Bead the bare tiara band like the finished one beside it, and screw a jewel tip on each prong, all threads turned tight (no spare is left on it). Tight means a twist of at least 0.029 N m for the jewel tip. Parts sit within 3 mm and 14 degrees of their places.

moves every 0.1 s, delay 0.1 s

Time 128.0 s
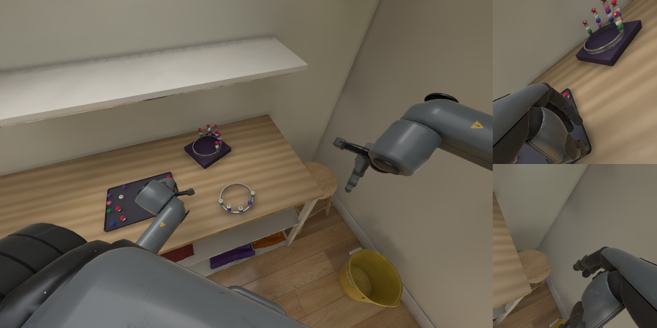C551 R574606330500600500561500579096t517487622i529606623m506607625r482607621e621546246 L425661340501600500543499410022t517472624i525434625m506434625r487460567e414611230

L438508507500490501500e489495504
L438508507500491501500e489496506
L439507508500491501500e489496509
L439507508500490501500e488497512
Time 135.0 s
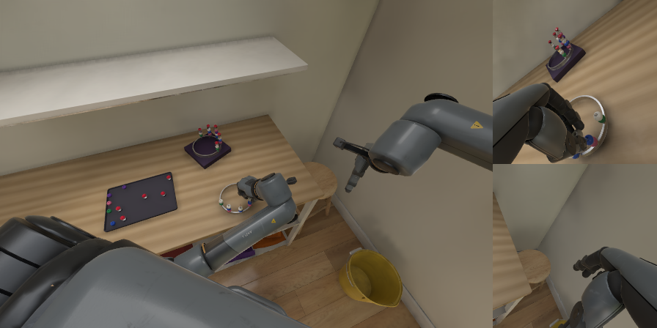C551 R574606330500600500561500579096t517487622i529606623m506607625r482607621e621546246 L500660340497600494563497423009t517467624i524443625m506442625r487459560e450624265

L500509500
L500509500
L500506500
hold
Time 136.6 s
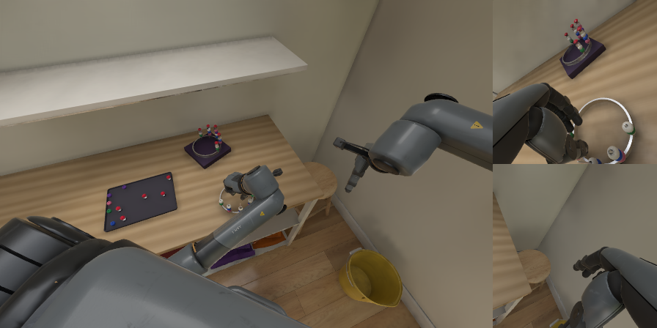C551 R574606330500600500561500579096t517487622i529606623m506607625r482607621e621546246 L485656342498600494574498433023t517473624i525434624m506434625r487460564e446625264

L435507509501481501500m500500499e482499491
L436507509501481501500e484498493
L436507510501481501500r500500501e487498496
L436506510501481501500e488498499
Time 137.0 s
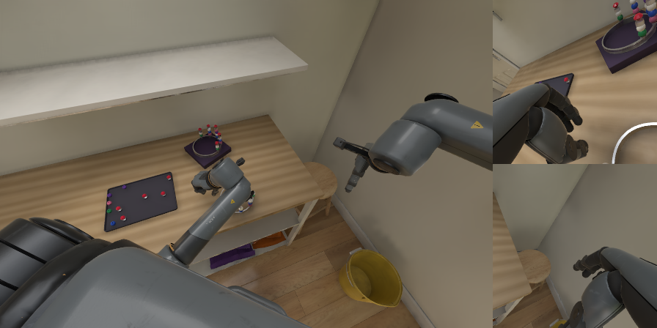C551 R574606330500600500561500579096t517487622i529606623m506607625r482607621e621546246 L457659346500600495590498457023t517473623i525434625m506434624r487460566e438624260

L436506510501481501500e488498503
L435507510501481501500e489498506
L435507510501481501500e490497509
L436506510501481501500e490496513
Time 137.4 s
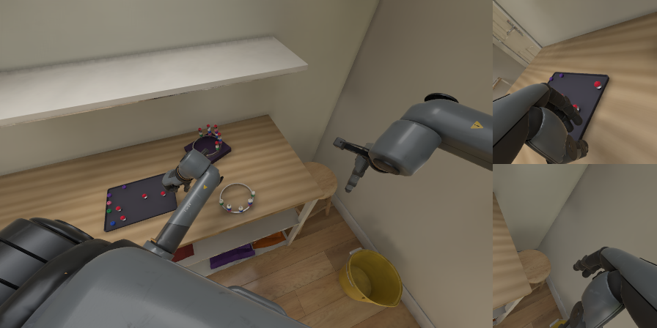C551 R574606330500600500561500579096t517487622i529606623m506607625r482607621e621546246 L428661350500600497599499485023t517473623i525434625m506434624r487460567e432623260

L436506510501481501500e489496516
L436506510501481501500e488495519
L436506510501481501500e488493523
L436506509501482501500e487491526
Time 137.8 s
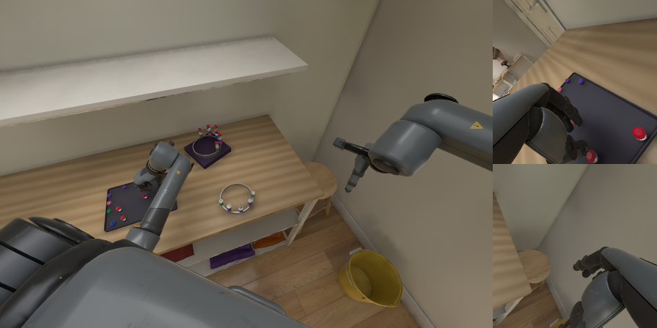C551 R574606330500600500561500579096t517487622i529606623m506607625r482607621e621546246 L399664355501600498599499515023t517473623i525434625m506434624r487460567e428621267

L436506509501482501500e485489529
L441505509501483502500e486486530
L450504508501485502500e488485529
L465503505501490501500
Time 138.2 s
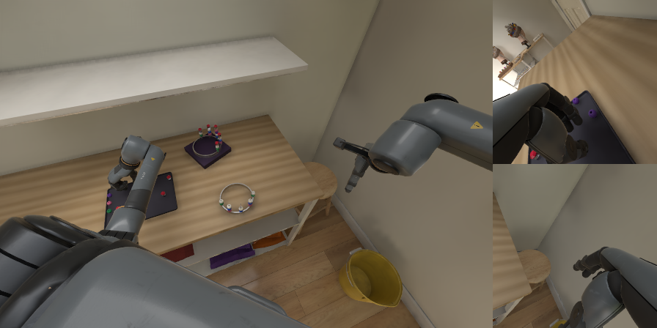C551 R574606330500600500561499579096t517487622i529606623m506607625r482607621e621546246 L373667358501600499591500541023t517473623i525434625m506434624r487460567e422616280

L479501503500494501500
L490500502
hold
hold
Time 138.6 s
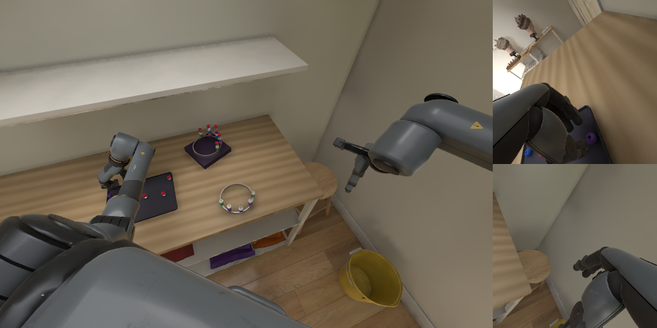C551 R574606330500600500561500579096t517487622i529606623m506607625r482607621e621546246 L364667360500600499587500549023t517473623i525434625m506434624r487460567e419612287

L500502500500502500500
L499506502500504500500
L499509503500506500500
L498510503501506500500
